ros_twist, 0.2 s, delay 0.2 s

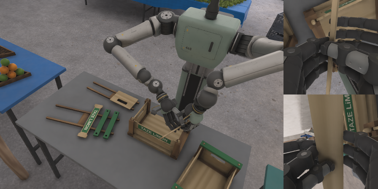R 530 82 1038, 41 82 -40, -18 -36 -92, 35, tips 0 -27 145, 23 25 147, 0 25 146, -23 25 147. L 513 102 1049, -11 -23 -97, -42 -87 25, 0, tips 0 10 144, 23 -8 146, 0 -8 146, -23 -7 147. Base. Camera 1181 179 1827, -65 -32 -69, -49 87 6

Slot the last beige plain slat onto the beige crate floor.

right_twist: {linear: {x: 0.000, y: 0.000, z: 0.002}, angular: {x: 0.00, y: 0.00, z: 0.00}}
right_gripper: {position: 0.037}
right_thumb: {thumb_x: 0.000, thumb_y: 0.000, thumb_z: 0.000}
right_index: {index_x: 0.000, index_y: 0.005, index_z: 0.000}
right_middle: {middle_x: 0.000, middle_y: 0.005, middle_z: 0.000}
right_ring: {ring_x: 0.000, ring_y: 0.005, ring_z: 0.000}
left_twist: {linear: {x: -0.003, y: 0.001, z: 0.005}, angular: {x: 0.00, y: 0.00, z: 0.00}}
left_gripper: {position: 0.000}
left_thumb: {thumb_x: 0.000, thumb_y: 0.000, thumb_z: 0.000}
left_index: {index_x: 0.000, index_y: 0.000, index_z: 0.000}
left_middle: {middle_x: 0.000, middle_y: 0.000, middle_z: 0.000}
left_ring: {ring_x: 0.000, ring_y: 0.000, ring_z: 0.000}
cmd_vel: {linear: {x: 0.000, y: 0.000}, angular: {z: 0.00}}
